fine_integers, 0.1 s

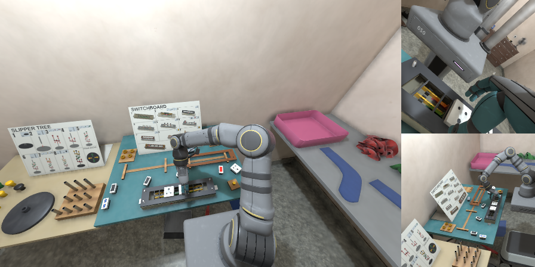R 313 163 86, 1 -1 -100, -99 10 -1, 56, tips 12 5 104, 18 73 105, 4 73 105. Base. Head -10 44. Camera 21 145 694, 71 -13 -69, -17 -98 0
31331,16291,8607,-21059,23306,-221,5572,1243,502,10450,1768,7330,10527,371,7337,10521,0,0,0,-1735,7664

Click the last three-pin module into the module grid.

32703,12058,9377,-16565,26635,-146,5704,1246,539,10451,1768,7418,10527,373,7374,10523,-1,-5,1,-1727,7667
